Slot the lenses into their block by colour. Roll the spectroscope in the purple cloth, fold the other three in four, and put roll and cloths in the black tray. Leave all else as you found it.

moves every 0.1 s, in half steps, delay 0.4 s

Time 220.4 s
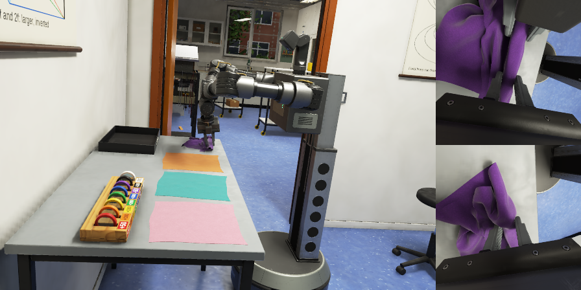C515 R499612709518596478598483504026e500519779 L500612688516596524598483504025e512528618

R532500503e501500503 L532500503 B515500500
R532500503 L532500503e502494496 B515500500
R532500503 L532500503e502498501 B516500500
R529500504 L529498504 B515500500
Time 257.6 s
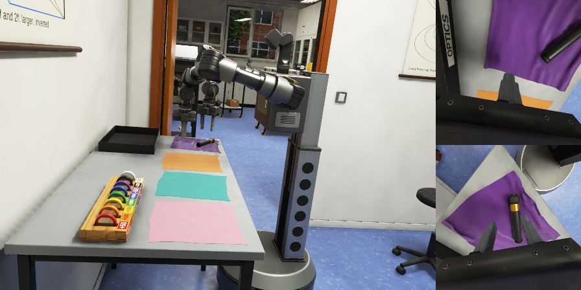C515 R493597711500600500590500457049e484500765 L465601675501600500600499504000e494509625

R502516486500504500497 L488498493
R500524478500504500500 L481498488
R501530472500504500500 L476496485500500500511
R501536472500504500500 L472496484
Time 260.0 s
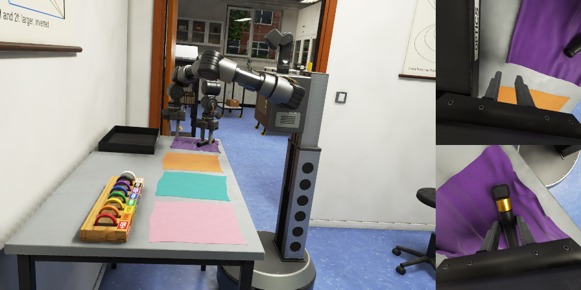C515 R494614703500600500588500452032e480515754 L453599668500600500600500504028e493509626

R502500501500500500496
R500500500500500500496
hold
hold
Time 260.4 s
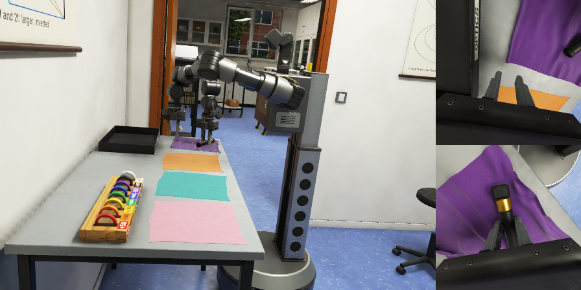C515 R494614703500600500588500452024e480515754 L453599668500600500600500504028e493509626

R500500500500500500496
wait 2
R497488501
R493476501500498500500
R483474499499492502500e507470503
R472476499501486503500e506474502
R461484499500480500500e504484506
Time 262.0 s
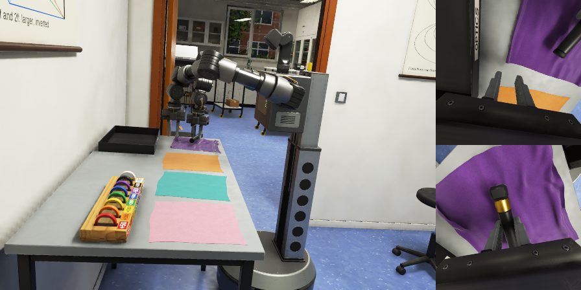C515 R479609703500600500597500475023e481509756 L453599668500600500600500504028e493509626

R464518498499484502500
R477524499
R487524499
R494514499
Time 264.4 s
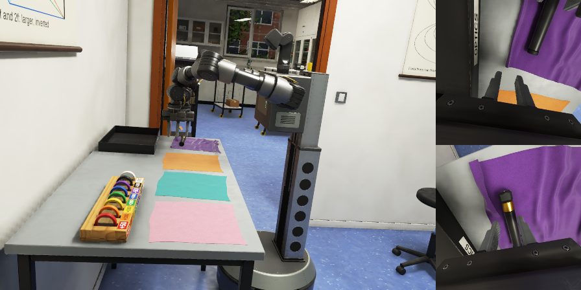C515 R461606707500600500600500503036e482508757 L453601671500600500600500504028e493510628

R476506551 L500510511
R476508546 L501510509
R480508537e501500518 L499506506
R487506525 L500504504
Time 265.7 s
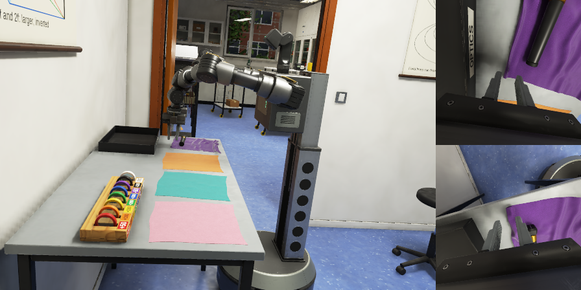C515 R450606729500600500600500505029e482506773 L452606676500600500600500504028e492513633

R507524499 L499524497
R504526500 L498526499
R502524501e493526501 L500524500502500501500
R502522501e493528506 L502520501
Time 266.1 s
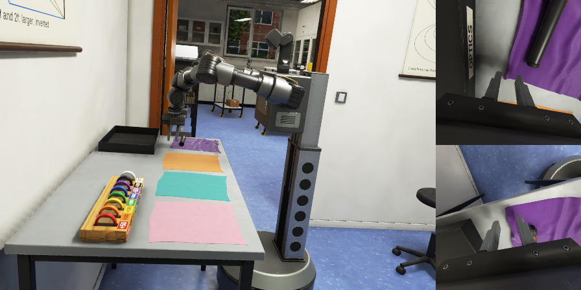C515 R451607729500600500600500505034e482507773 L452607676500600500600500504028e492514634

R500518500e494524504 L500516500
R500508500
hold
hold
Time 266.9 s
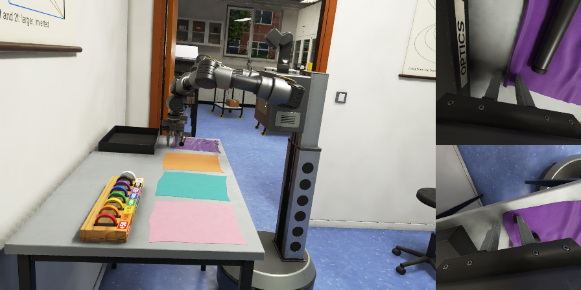C515 R452614729500600500600500505034e480514774 L452614675499600500600500504028e491519633

R498498499 L498498499500500500500
R498498499500500500495 L500500500500500500495
R496500498 L500500500
R498500499500500500495 L498500499500500500496
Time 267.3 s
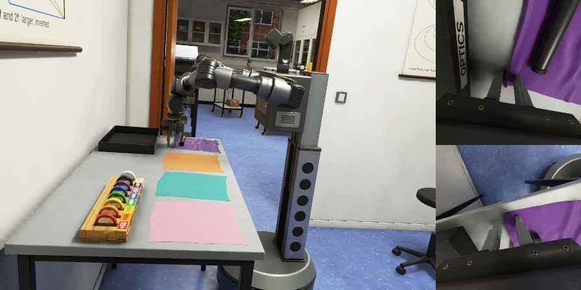C515 R451614729500600500600500504024e480514774 L452614675500600500600500504019e490520634

R498500499
R497500501500500500496 L500500500500500500497
R497500501 L500500500
R498500499500500500497 L500500500500500500497
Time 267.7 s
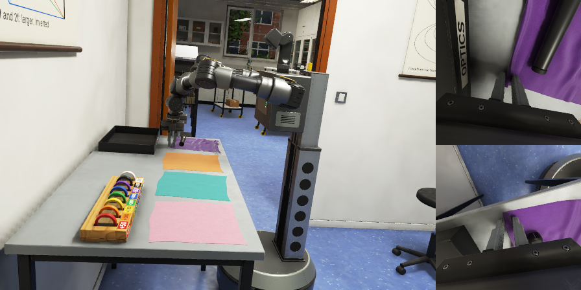C515 R450614729500600500600500504014e480514774 L452614675500600500600500504010e490520634

R498500499
R500500500500500500497
R500500500
hold
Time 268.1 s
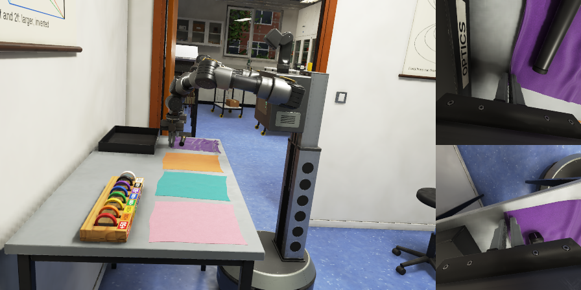C515 R450614729500600500600500504004e480514774 L451614675500600500600500504002e490520634

L498500499500500500505
hold
R500500500500500500505
hold
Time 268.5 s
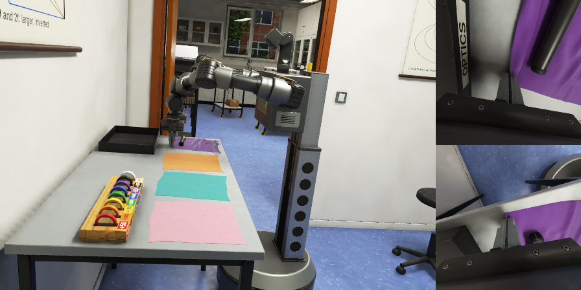C515 R450614729500600500600500504002e480514773 L451614675500600500600500504002e490520634

hold
hold
hold
R502496501500500504500 L503496499500500504500
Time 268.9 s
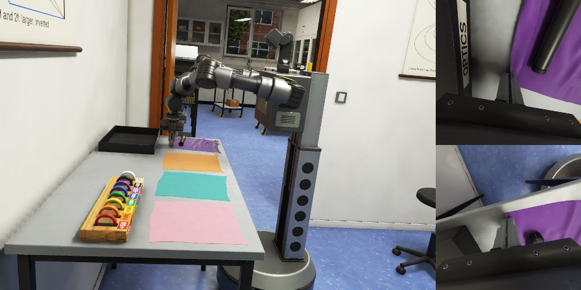C515 R450614729500600500600500504002e480514773 L451614675501600500600499504002e490520635

R504492502501498509500 L504492500499500508500
R506486501499498513500 L507486499499498513500
R508482501500500515500 L509482499498498514500
R510480502499500517500 L510480498499500517500
R513482501499500517500 L513482499499500517500
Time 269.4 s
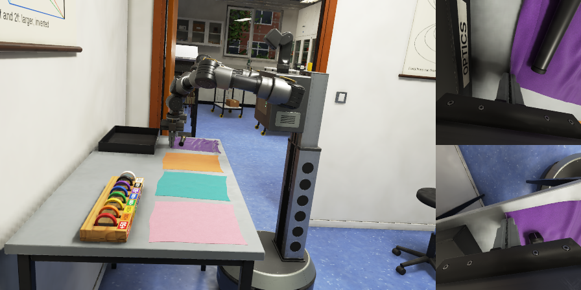C515 R450614729498600500600502504002e480514774 L451614675498600500600502504002e491519634

R513484501499500517500 L513484499499500517500
R513486501499500517500 L513486501499500517500
R513488501499500517500 L513488501499500517500
R514492502499500517500 L513492501499500517500
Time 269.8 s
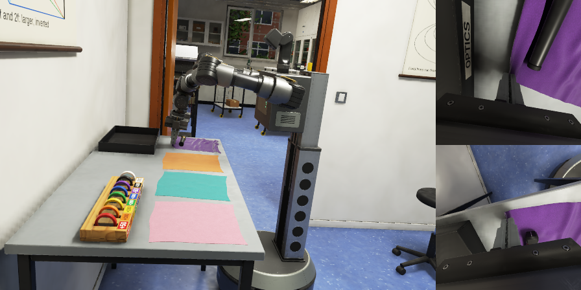C515 R452610729486599500599514505002e482511778 L453610675487599499599513504002e491516629

R514494502499500517500 L515494500499500517500
R514494502499500517500 L515494500498500519500
R514494502499500517500 L513494501498500519500e503486508
R515496500501500518500 L514494502497500516500
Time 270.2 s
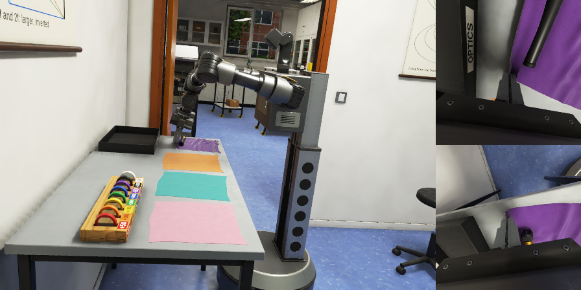C515 R455607729474596499596526504002e483508780 L456607675474597499596526504002e492513625

R515498500501500518500 L515498500497500516500
R513500499499500517500e499496478 L513502499499500517500
R513504501499500517500e498498475 L515504500499500517500
R514504502499500517500 L515502500499500517500
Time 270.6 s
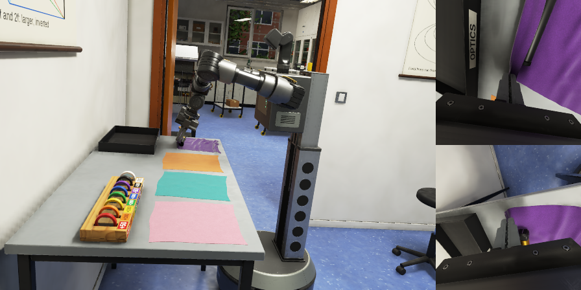C515 R458606730461592499592539504002e483507780 L459606675461592498592539504002e493510625

R516504503499500517500 L515504500498500519500
R514506502498500519500 L514506502498500519500
R513508501500500520500 L513508501499500517500
R513510499501500518500 L512510498499498517500
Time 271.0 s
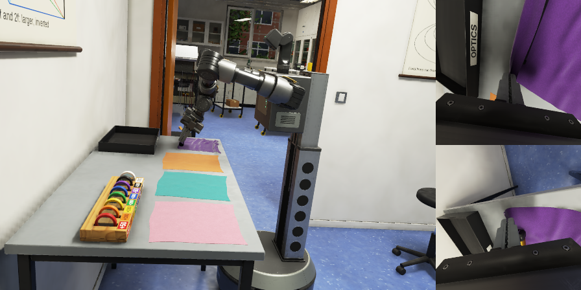C515 R461606730450586498586550504002e483506776 L462606675450586497586550504002e493510628

R513514499499500517500e499512419 L513514499499498517500e498510556
R511514500500500515500e505512411 L513514501497500516500e501506564
R511512500501500513500e508512414 L510512502498500514500e502504562
R508510501500500511500e510510426 L508510501498500510500e504502552
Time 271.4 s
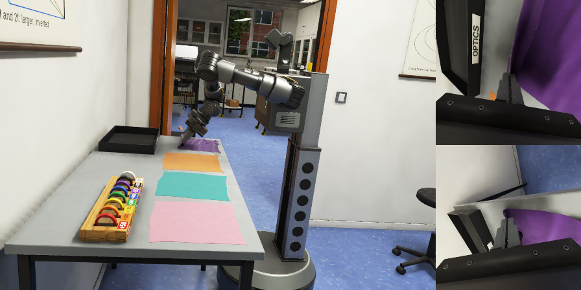C515 R464608730438579498578562504002e482508767 L465608675439579497579561504002e492511634

Re508506456 L504506500e504500528
Le501498507
hold
hold
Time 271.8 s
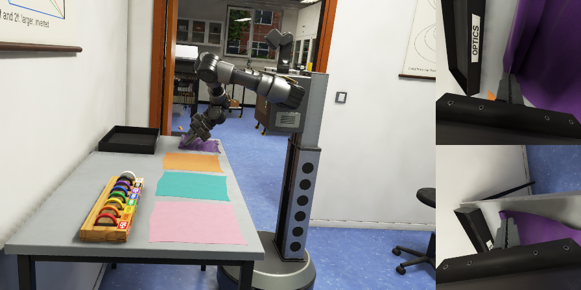C515 R466610730430571497571570504002e482511749 L468611676430571497571570504002e492513646

R500500500500500500510 L500500500500500500510
R500500500500500500508 L501500498502500501507
hold
hold
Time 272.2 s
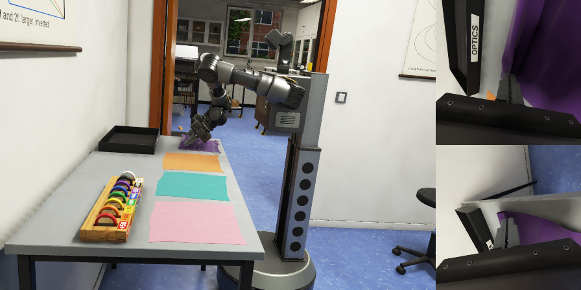C515 R466611730429570497570571504002e483511744 L468611676430571496571571503002e493513650

hold
hold
R500500500500500500506 L500500500500500500507
hold
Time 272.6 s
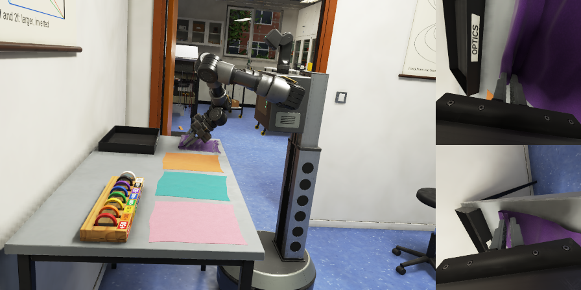C515 R466611730429570497570571504010e483511744 L468611675429571497571571504008e493513650

hold
hold
hold
hold
hold
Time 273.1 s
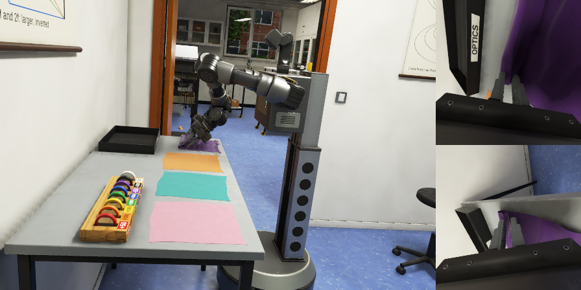C515 R466611730429570497570571504016e483512744 L468611675429571497571571504015e493513650

hold
R509494499e507490479 L506494501
R515486500e515478465 L514486502498500499500
R523480497500500496500e517470475 L524480499498500495500
R529478493499500491505e512464498 L529476497499500491505
R531478487500502485500e504460526 L532476492500500485500
R532480485500502478509e505458545 L533480488502500479509
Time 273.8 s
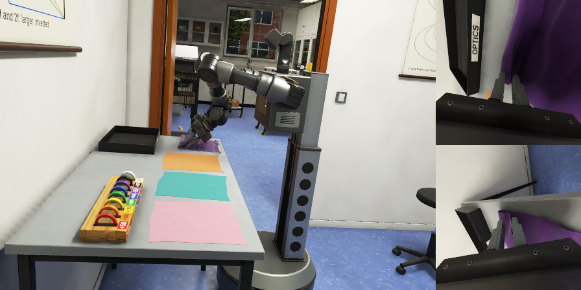C515 R467610730429571497571571504016e483511743 L468610676429571497571571504015e493513650

R531482483502500475500 L534484486502500475500
R533484479501500472503 L537486485501500472504
R536486483501500472500 L538488488501500472500
R538490488501500472500 L539490490501500472500
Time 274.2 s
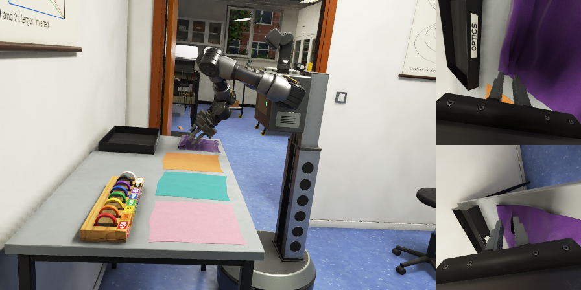C515 R473606728435576497576565503025e486503741 L475605674436577496576564503024e494507649

R540494493500500470500 L543492496504502471500
R543496496500500470504 L545496502504502471504
R546500500501500472500 L545500502502500470500
R549502501501500472500 L547502502501500472500
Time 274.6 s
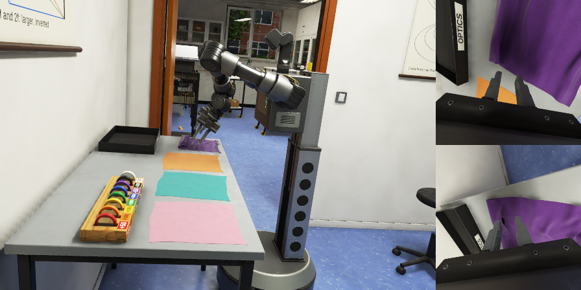C515 R481602724452588498588548503028e487495753 L483603672452588497588548504028e496501636

R551504502502500470500 L549504501501500472500e503498484
R553506503502500470500 L551506502501500472500
R550508504500500474500 L551508502500500474500
R549508503501500477500e498508510 L549508501501500477500
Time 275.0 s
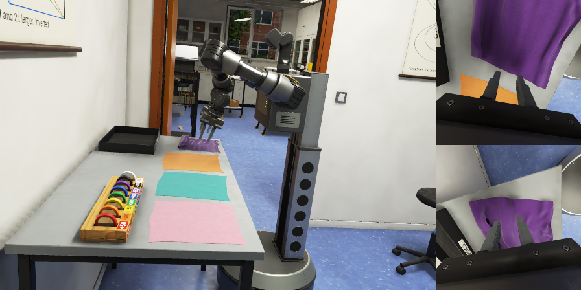C515 R490602724472596499596528503032e487493761 L493602671472596499596528504032e497499627

R540508502502500481500e498506504 L539508501502500481500
R528506501501500487500 L528506501502500486500
R514502502501500494500 L515502500
L504500500499500497500
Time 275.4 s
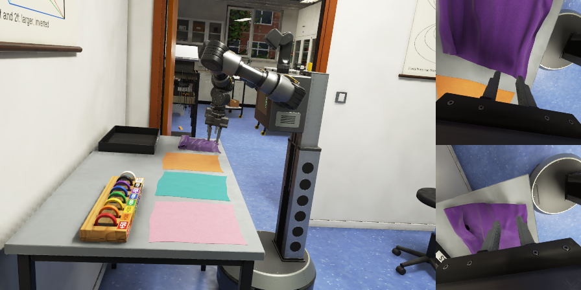C515 R501603724492600499600508504032e486495767 L504603672491600499600509504032e497500624

R500500500
hold
R501502498 L500502500
R499510497 L499510497
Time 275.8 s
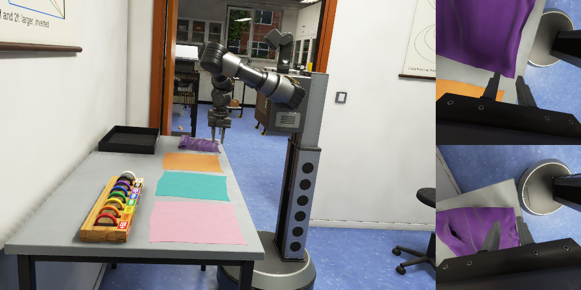C515 R507604724500600500600500504032e486496767 L509604672500600500600500504032e496502622

R497520497501500498497 L500520496500498500496
R494530498 L499532493
R494538498 L499538493
R497534497 L500534496
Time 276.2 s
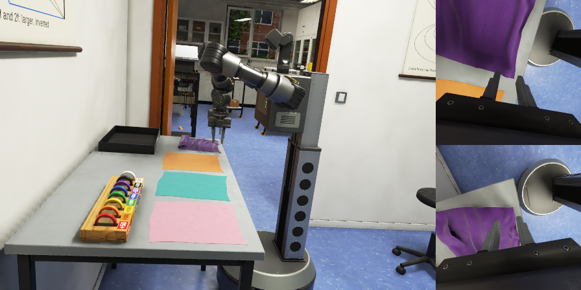C515 R507605724500600500600500504032e486496767 L509605672500600500600500504032e496502622

R501524498 L501524498
R502512501 L502512501
R502504501 L502504501
hold
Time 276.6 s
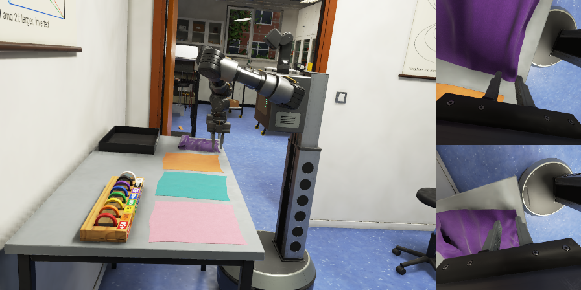C515 R506612724501600500600499504029e483502766 L508611671500600500600500504028e494508622

R500500500
hold
R500506500 L500506500
R500510500 L500510500
R500510500 L500510500
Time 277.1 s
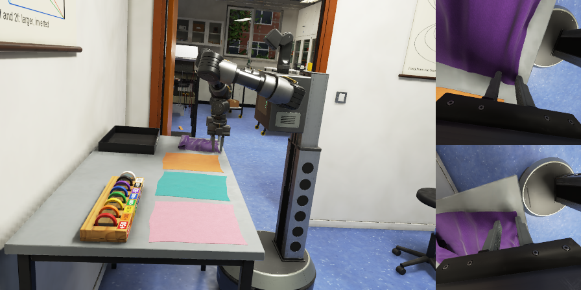C515 R506614724500600500600500504029e482505765 L509614671500600500600500504028e493511622

R500506500 L500508500
R500506500
hold
L500506500
L500504500
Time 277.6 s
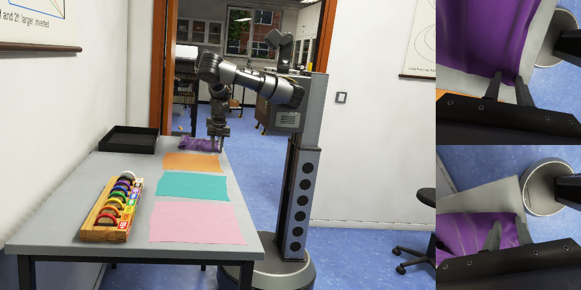C515 R506615724500600500600499504029e482507764 L509615671500600500600500505028e493512622

R498504499
R498504499500500500495 L498504499500500500495
hold
R496504500 L496504500500500500495
R494504499499500502495
R494504499 L494506499500500500495
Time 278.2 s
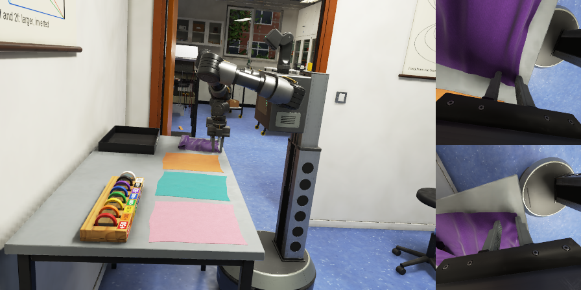C515 R506615724501600500600499504029e482507764 L509615671500600500600500505028e493512622

R494504499500500500495
R494504499 L494504498500500500495
R494504499500500500496 L492504499
R494504499 L494504499500500500497
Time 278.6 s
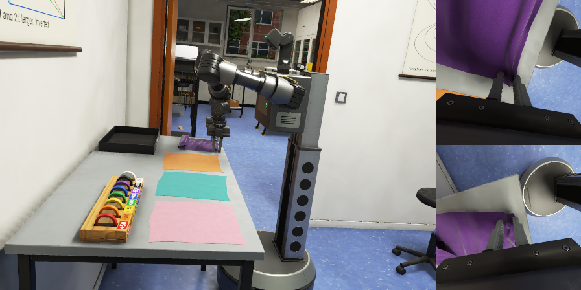C515 R505615723500600500600500504019e482507765 L508615671500600500600500505016e493512622

R496506500500500500497 L494506499
R495504502 L494506499500500500497
R493504501500500500497 L494504499
L494504499
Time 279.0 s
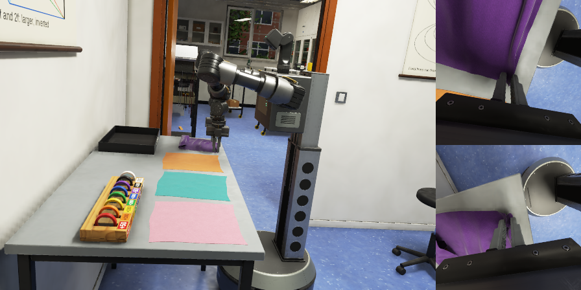C515 R504615723501600500600499504011e482507765 L507615671500600500600500504006e493512622

R496506500
L496506498
R497504501
hold
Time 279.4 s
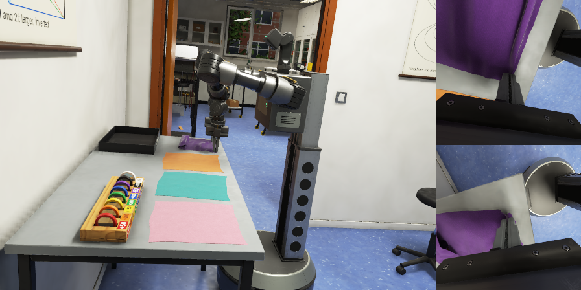C515 R504615723501600500600499504003e482507766 L506615671500600500600500504002e493512621

hold
R494496499 L494498499
R489488500499500497500 L489488500501500498500
R486478503500500496497 L485476500501500494500
R483468504501500494500 L482468501501500494500
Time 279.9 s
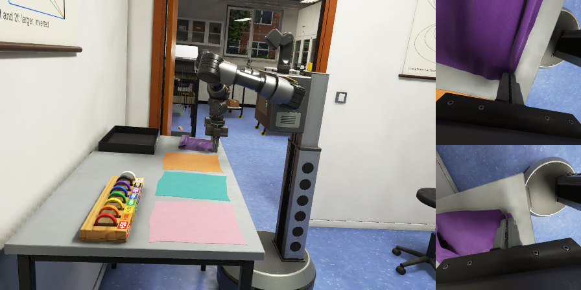C515 R503615723501600500600499504003e482507766 L506615671500600500600500504002e493512621

R480462502501500494500 L478464501501500494500
R473462502501500492505 L474462500501500492500
R469464502499500491500 L470464500500500489500
R467466501500500489500 L467464501500500489500
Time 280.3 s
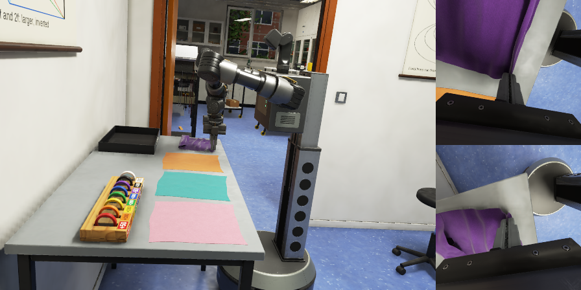C515 R501612724503600500600497504003e483505769 L503612671503600500600497504002e494510620

R466466503500500489500 L467466501500500489500
R466468503501500492500 L467468501499500491500
R467470501501500492500e509480499 L465470500501500492500
R465472500501500494500 L463472500501500494500
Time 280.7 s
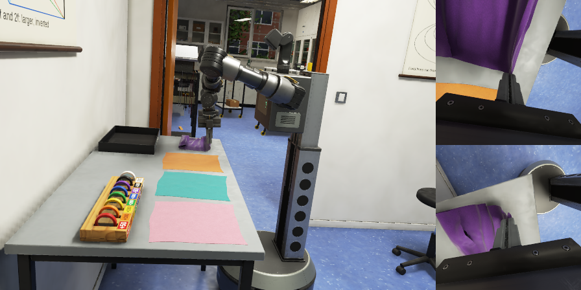C515 R495604724509600500599491504002e485500774 L497604671509600501599491504002e496505617

R461474501500500496500 L461474499500498496500
R458476502500500496500 L459476500500500496500e503482519
R458478502 L459478500
R456480501501500498500 L456480501499500497500
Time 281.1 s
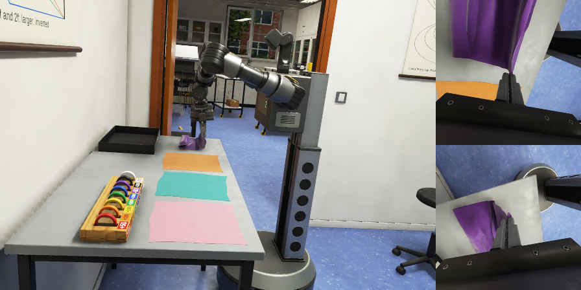C515 R488597725516599501599484504002e487496777 L490597671516599501599484504002e497502617

R456482501 L457482499
R454486500 L455484498
R452490501500500504500 L452488499500500504500
R452492501501500507500 L451492499499500506500
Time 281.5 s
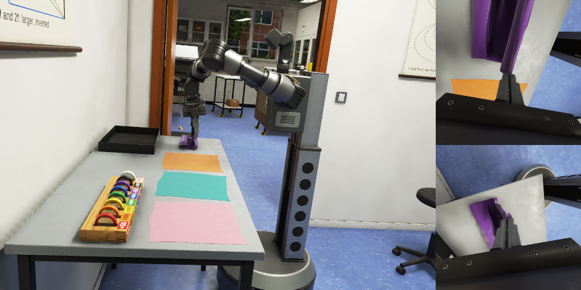C515 R478591725519598500598481504002e488493776 L481592671519598501598481504002e498498620

R452496501501500509500 L451496499499500508500
R451498499499500508500 L451498499501500509500
R451504499499500508500 L451504499501500509500
R451508499500500511500e491518490 L449508498498500510500
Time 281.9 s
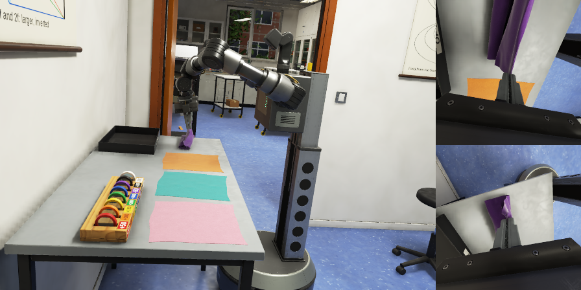C515 R468589725518598501598482504002e488492773 L471588671518598501598482504002e498497625

R451512499500500511500 L451512499498500510500
R452514499501500509500 L452516499500500511500
R455520498501500509500 L453520498500500511500
R456522496500500511500 L456522496501500509500
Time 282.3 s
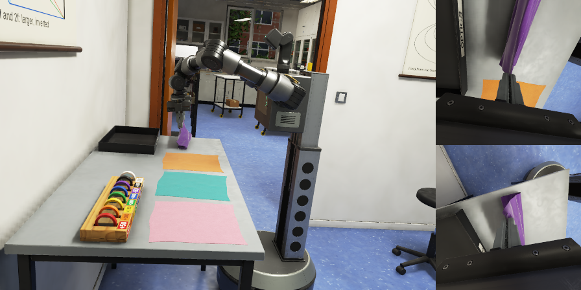C515 R458589725512599500599488504002e487493770 L460589671512599501599488504002e497498630

R458526497499502508500e486536492 L458526497499500506500
R461530499499500506500e484542491 L461528499499500506500
R463530500500500504500e489532485 L465530500499500506500
R468526497500500504500 L468528497
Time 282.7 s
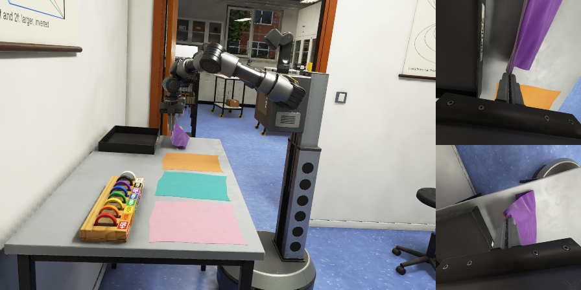C515 R447592725505600500600495505002e485498767 L450592670505600500600495504002e495502634

R477522497500500504500 L477522497500500504500
R485516500 L485514500
R493508501 L491506501
L497502501
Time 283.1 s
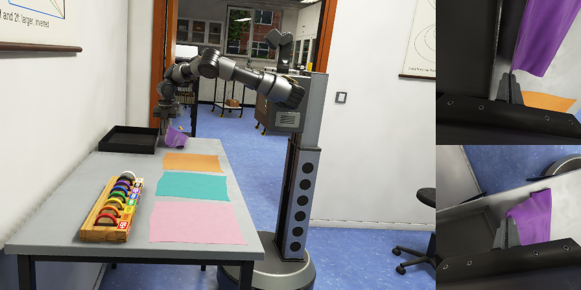C515 R439599725501600500600499504002e482505764 L441599670502600500600498504002e493508638

hold
R501498498
hold
R498498499500500500510 L500498500500500500508
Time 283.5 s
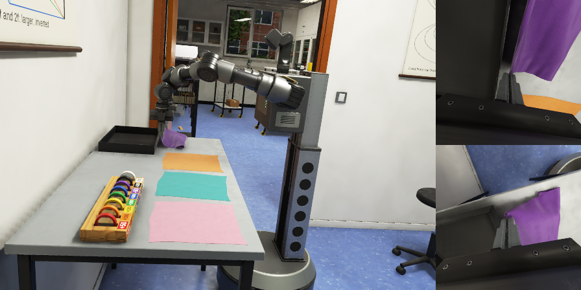C515 R436602724500600500600500504002e481508762 L438601670500600500600500504002e492512641

R497496501500500500507 L498496499
R496494500500500500517 L496496500498500499518
R494494499 L494496499e498512510
R494494499500500500515 L494494499500500500504
R496492500 L494492498
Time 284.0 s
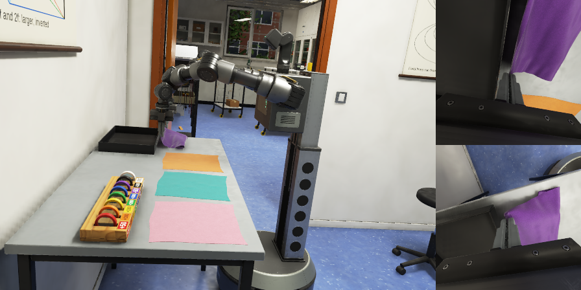C515 R436601724500600500600500504002e481508762 L438601670500600500600500504002e492512641

R498482499 L498482499
R503470499 L504470502
R504472500 L504472502
R504486502 L503484499
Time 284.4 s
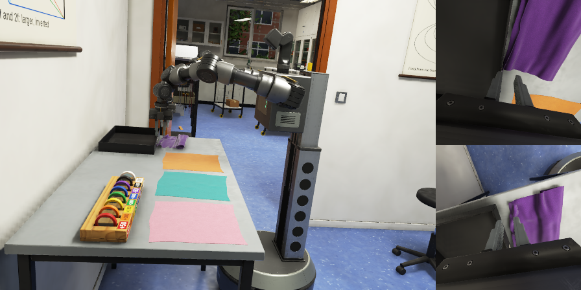C515 R435600724500600500600500504024e482508761 L437600670500600500600500504024e492513642

hold
L500502500
hold
R505498498498500499500 L505500504
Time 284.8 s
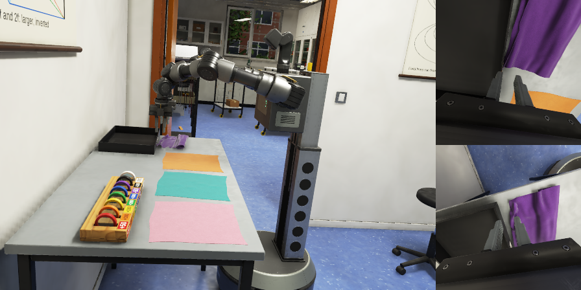C515 R435595724500600500600500504024e482505761 L437595670500600500600500504024e493510643

R514498493496500500500 L511500509504500502500
R520500489494500499496 L519500517506500501495
R529502484492500499500 L526502522509500499500
R535502480489500500495 L530502526511500500495
